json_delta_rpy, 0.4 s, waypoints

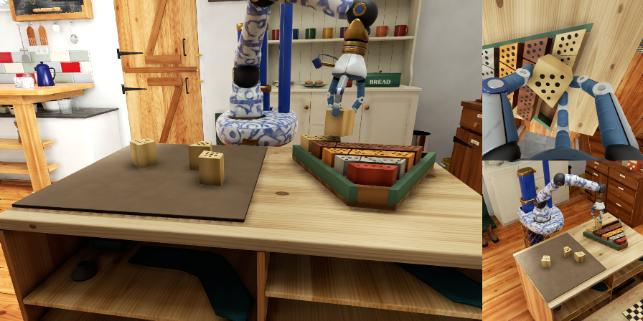R 453 316 152, 13 -16 -98, -93 32 -18, 45, tips 0 -56 147, 15 10 147, -16 10 147. Base. Camera 1320 185 285, -94 -16 -30, -16 99 -2

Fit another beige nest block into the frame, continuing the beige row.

{"arm": {"position": {"x": -3.2, "y": 38.7, "z": -12.7}, "rotation": {"roll": 0.2, "pitch": -0.5, "yaw": 13.1}, "grip": 0.22, "thumb": {"thumb_x": 0.0, "thumb_y": 17.8, "thumb_z": -0.6}, "index": {"index_x": -0.8, "index_y": -12.1, "index_z": -3.1}, "middle": {"middle_x": 0.3, "middle_y": -11.0, "middle_z": -2.8}}, "base": {"forward": 0.0, "left": 0.2, "turn_left": 0.0}}
